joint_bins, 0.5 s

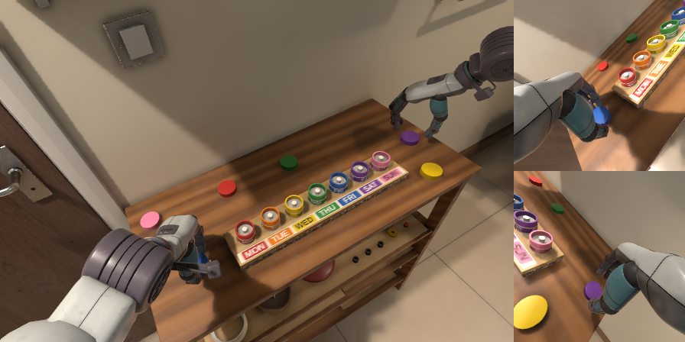R joints 143 80 -111 123 -104 50 -157, 658 -339 48, 0 0 -100, 91 43 0, 60, tips 22 18 153, 30 98 155, 6 99 154. L joints 106 87 -73 135 68 -57 33, 584 324 48, 0 0 -100, -94 35 0, 41, tips 21 -26 153, 30 -88 154, 6 -87 154. Torso joints 283. Camera 245 283 609, 65 -23 -73, -45 -89 -11

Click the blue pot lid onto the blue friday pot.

129 128 129 129 129 129 128 133 128 128 128 128 128 128 128 128 128 159 79 130 134 132 73 170 56 128 128 128 128 128 128 128 128 128 125
